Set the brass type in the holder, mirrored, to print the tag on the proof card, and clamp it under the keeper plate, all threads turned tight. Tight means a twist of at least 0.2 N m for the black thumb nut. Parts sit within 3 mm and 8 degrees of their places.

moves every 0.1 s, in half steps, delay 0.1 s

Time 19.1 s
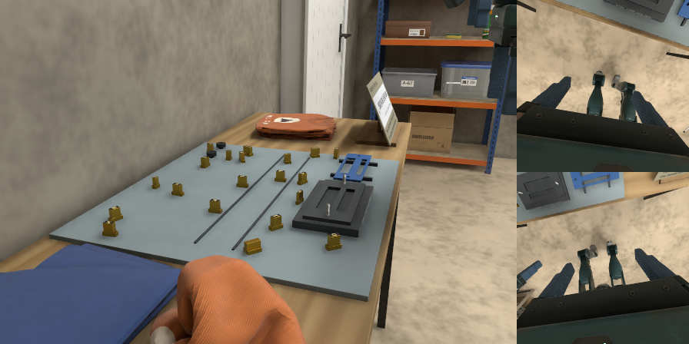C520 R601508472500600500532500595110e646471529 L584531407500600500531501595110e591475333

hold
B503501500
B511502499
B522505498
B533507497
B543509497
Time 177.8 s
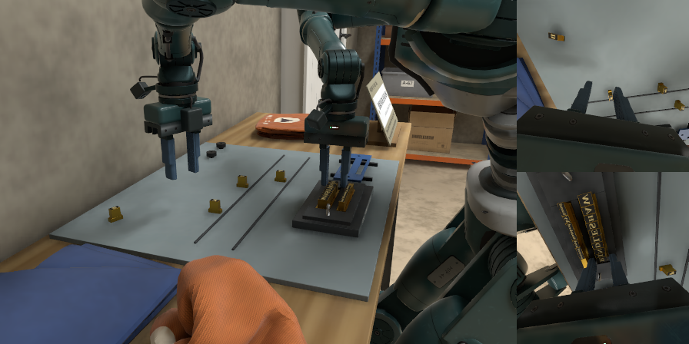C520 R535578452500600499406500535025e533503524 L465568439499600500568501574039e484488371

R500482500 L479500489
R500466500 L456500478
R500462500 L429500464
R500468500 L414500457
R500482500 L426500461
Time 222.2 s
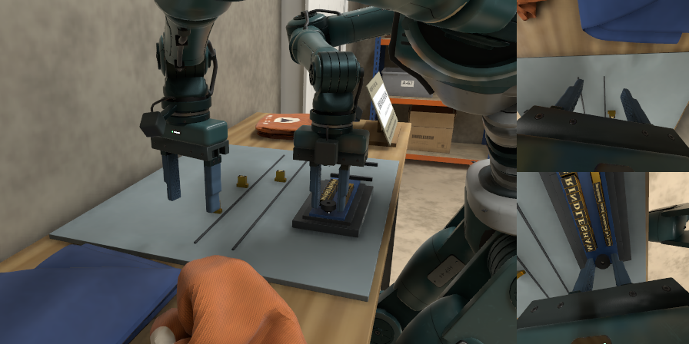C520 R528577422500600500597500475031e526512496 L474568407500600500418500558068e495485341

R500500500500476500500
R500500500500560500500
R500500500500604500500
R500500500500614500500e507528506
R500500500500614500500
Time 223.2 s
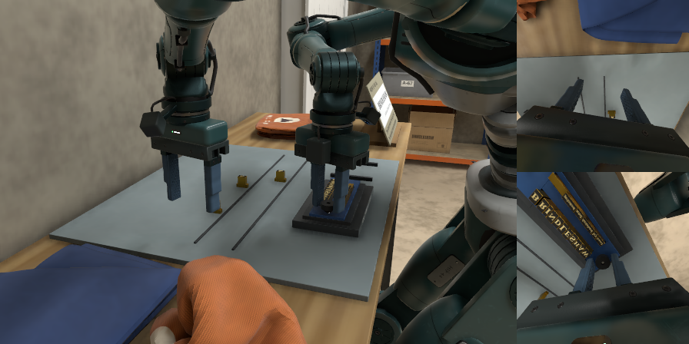C520 R528577422500600500579500438031e527515497 L474568407500600500418500558068e495485341

R502500499500386500500
R500500500500400500492
R500500500500476500500
R500500500500558500500
R500500500500604500500
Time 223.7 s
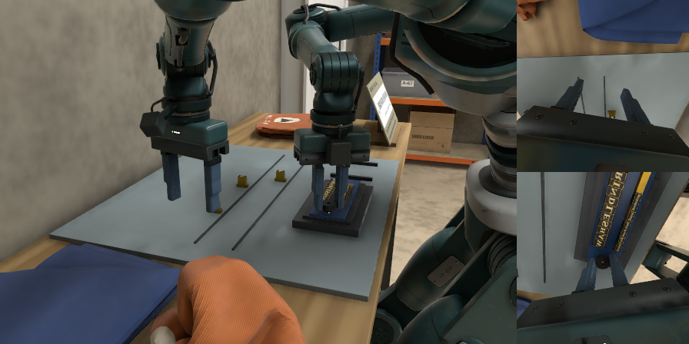C520 R528577422500600500599500512025e525510496 L474568407500600500418500558068e495485341

R500500500499614498497
R500500500499616498500
R500500500500600500507
R500500500500524500500
R500500500500440500500
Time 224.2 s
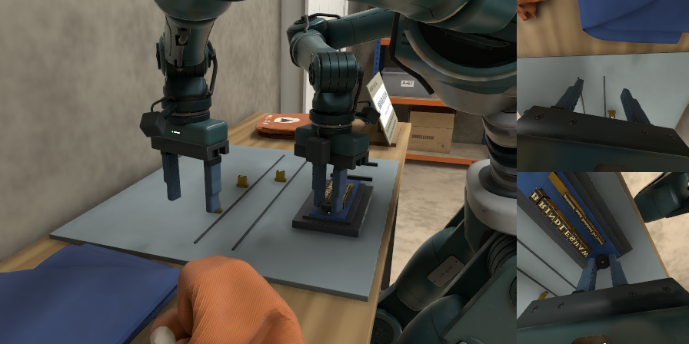C520 R528577422500600500568500426027e527515497 L474568407500600500418500558068e495485341

R500500500500396500500
R502500499500386500500
R501500502500386500500
R500500500500400500491
R500500500500476500500
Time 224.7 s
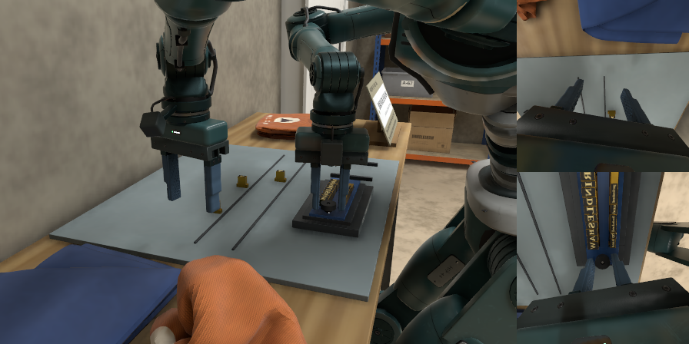C520 R528577422500600500600500495031e526510496 L474568407500600500418500558068e495485341

R500500500500560500500e503516503
R500500500500606500500
R500500500500612500500
R500500500500606500500
R500500500500594500500
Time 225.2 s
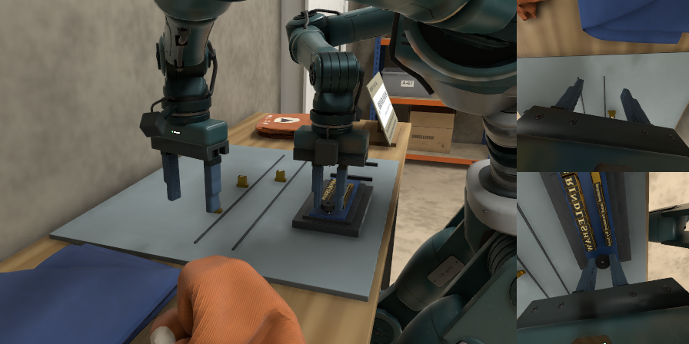C520 R528577422500600500590500457024e526513496 L474568407500600500418500558068e495485341

R500500500500558500500
R502500499500522500500
hold
hold
R502500499500462500507
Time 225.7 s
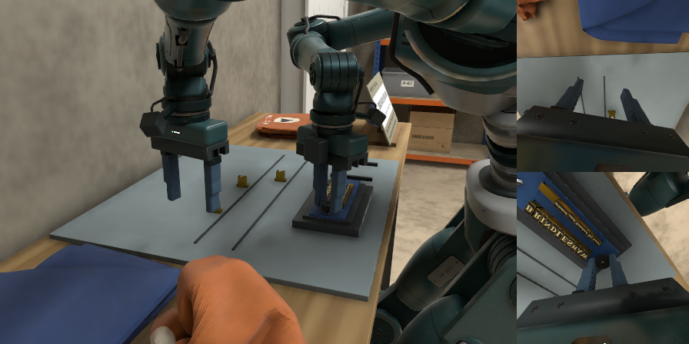C520 R528577422500600500562500422024e527515497 L474568407500600500418500558068e495485341

R502500499500424500500
R500500500500398500500
R498500501500390500500
R498500501500388500500
R500498500500402500491
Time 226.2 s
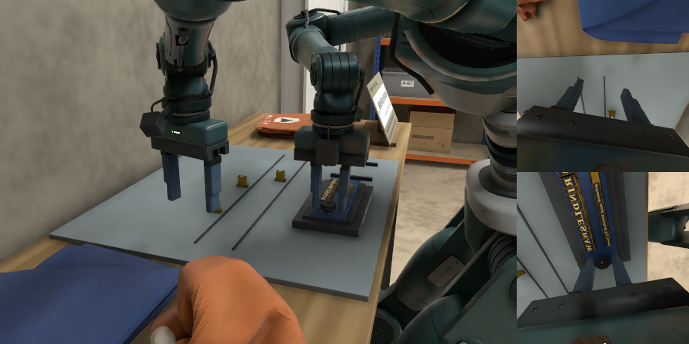C520 R528577422500600500597500475031e526511496 L474568407500600500418500558068e495485341

R500500500500476500500
R500500500500558500500
R500500500500606500500e506528504
R500500500500614500500
R500500500499614498500
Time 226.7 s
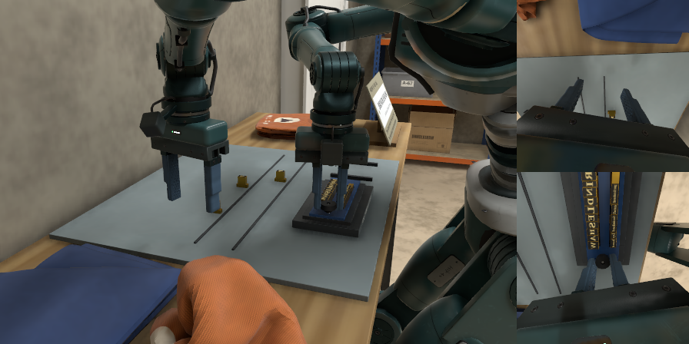C520 R528577422500600500597501475025e526512496 L474568407500600500418500558068e495485341

R500500500499600498510
R500500500500524500506
R500500500500442500500
R502500499500396500500
R500500500500386500500
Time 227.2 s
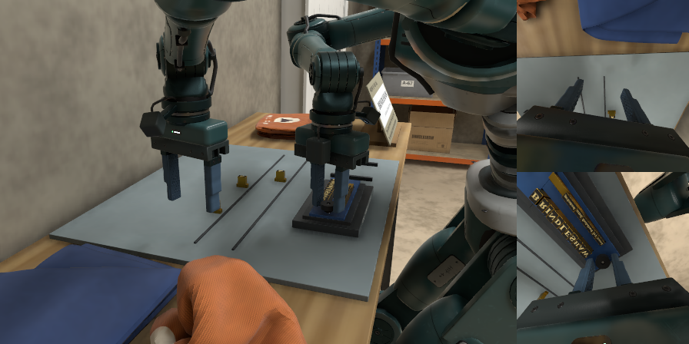C520 R528577422500600500579500439031e527514496 L474568407500600500418500558068e495485341

R500500500500386500500
R500500500500400500491
R500500500500476500500
R500500500500558500500
R500500500500604500500
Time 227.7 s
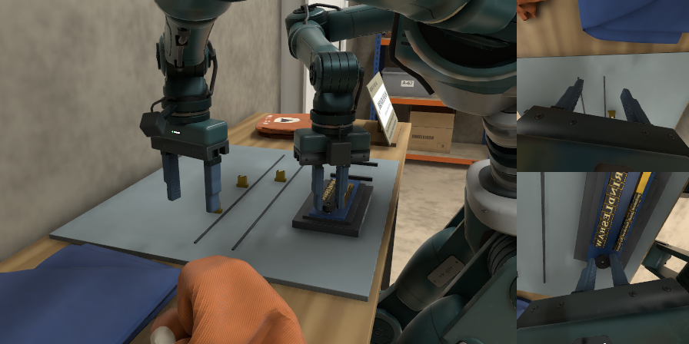C520 R528577422500600501599500512025e525510496 L474568407500600500418500558068e495485341

R500500500500614500496
R500500500500616500500
R500500500500600500510
R500500500500524500505
R500500500500440500500
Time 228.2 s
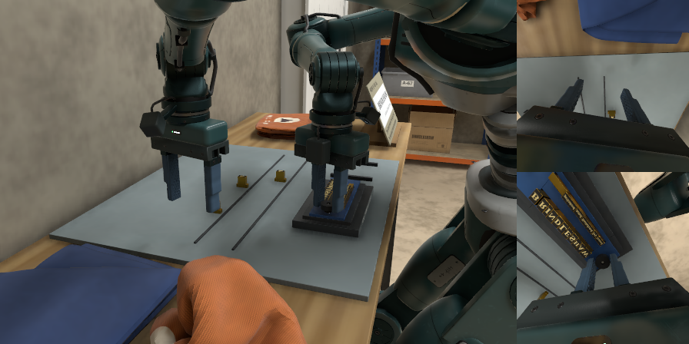C520 R528577422500600500568500426031e527515496 L474568407500600500418500558068e495485341

R500500500500396500500
R500500500500386500500
R500500500500386500500
R500500500498400501492
R500500500500476500500
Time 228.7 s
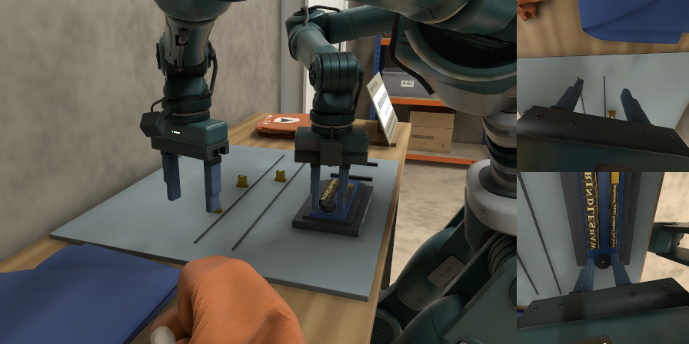C520 R528577422500600501600500495030e525510496 L474568407500600500418500558068e495485341

R500500500500560500500
R500500500500604500500
R500500500500614500496e507528506
R501500502500614500500
R501500502500600500510
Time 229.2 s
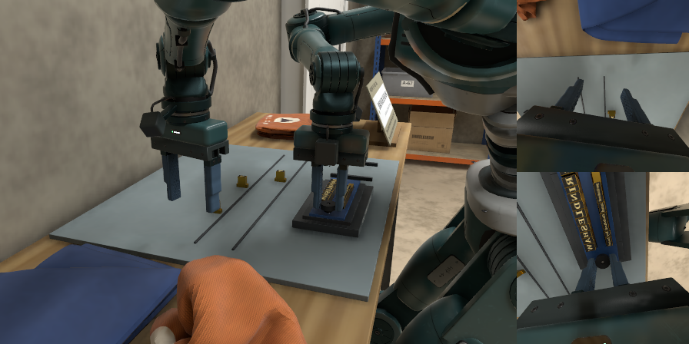C520 R528577422500600500590500456025e526513496 L474568407500600500418500558068e495485341

R502500499500524500505
R502500499500442500500
R500500500500394500500
R500500500500386500500
R500500500500386500500
